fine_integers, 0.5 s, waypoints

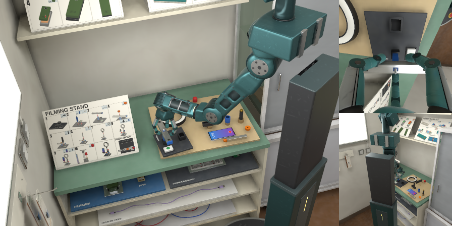R 551 77 110, 1 6 -100, -58 81 4, 53, tips 0 -35 153, 30 18 152, -30 17 152. Base. Camera -513 991 1375, 58 -51 -64, -71 -70 -7
55113,7675,10962,-9447,29610,885,5330,0,-3478,15261,3037,1754,15229,-3030,1750,15231,0,0,0

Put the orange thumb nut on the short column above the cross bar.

53448,5185,15267,-8084,29219,405,4474,0,-3120,15261,2749,1582,15227,-2746,1580,15230,-1,-2,1
